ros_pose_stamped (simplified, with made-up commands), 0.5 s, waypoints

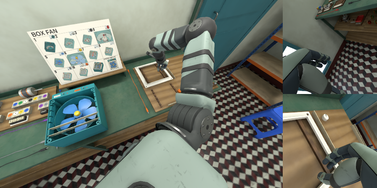R 426 -542 102, 3 15 -99, -9 -98 -16, 16, tips 13 25 104, 20 53 105, 5 54 105, -8 33 55. L 140 588 169, 0 0 -100, -63 -78 0, 81, tips 13 10 103, 18 -89 104, 3 -89 105, -11 -90 102. Base. Head -43 57. Camera 104 -47 639, 40 -37 -84, -68 -74 0
right_pose: {position: {x: 0.4264, y: -0.5419, z: 0.1022}, orientation: {x: -0.996, y: 0.045, z: -0.011, w: 0.078}}
right_gripper: {position: 0.0162}
right_thumb: {thumb_x: 0.0126, thumb_y: 0.0249, thumb_z: 0.1042}
right_index: {index_x: 0.0198, index_y: 0.0534, index_z: 0.1054}
right_middle: {middle_x: 0.0051, middle_y: 0.0539, middle_z: 0.1050}
right_ring: {ring_x: -0.0082, ring_y: 0.0335, ring_z: 0.0553}
left_pose: {position: {x: 0.1405, y: 0.5884, z: 0.1694}, orientation: {x: 0.943, y: -0.333, z: 0.001, w: 0.001}}
left_gripper: {position: 0.0806}
left_thumb: {thumb_x: 0.0126, thumb_y: 0.0103, thumb_z: 0.1033}
left_index: {index_x: 0.0177, index_y: -0.0890, index_z: 0.1043}
left_middle: {middle_x: 0.0034, middle_y: -0.0895, middle_z: 0.1053}
left_ring: {ring_x: -0.0106, ring_y: -0.0901, ring_z: 0.1021}
base: {forward: 0.0000, left: 0.0000, turn_left: 0.000}
head: {pan: -0.743, tilt: 0.999}

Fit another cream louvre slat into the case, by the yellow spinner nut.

right_pose: {position: {x: 0.4499, y: -0.6754, z: 0.0700}, orientation: {x: -0.980, y: 0.173, z: -0.022, w: 0.100}}
right_gripper: {position: 0.0166}
right_thumb: {thumb_x: 0.0127, thumb_y: 0.0245, thumb_z: 0.1037}
right_index: {index_x: 0.0199, index_y: 0.0538, index_z: 0.1051}
right_middle: {middle_x: 0.0051, middle_y: 0.0542, middle_z: 0.1050}
right_ring: {ring_x: -0.0082, ring_y: 0.0335, ring_z: 0.0554}
left_pose: {position: {x: 0.1409, y: 0.5883, z: 0.1693}, orientation: {x: 0.943, y: -0.333, z: 0.001, w: 0.001}}
